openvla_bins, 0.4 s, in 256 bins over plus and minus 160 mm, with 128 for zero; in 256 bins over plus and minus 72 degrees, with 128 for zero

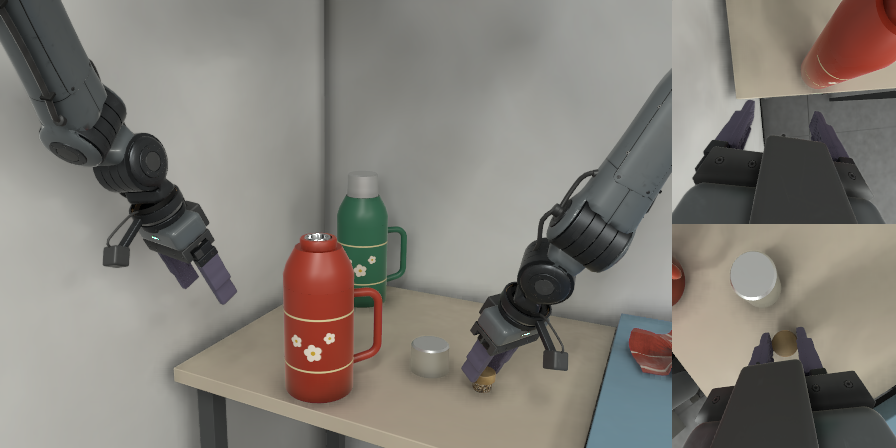R 222 216 934, -27 74 61, 84 -13 53, 35. L -185 85 872, 32 77 55, 73 17 -66, 80. Base. Camera 475, 0 -97 -24

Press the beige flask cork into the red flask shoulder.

113 91 119 128 126 127 70 128 128 128 128 128 128 218 128 128 128
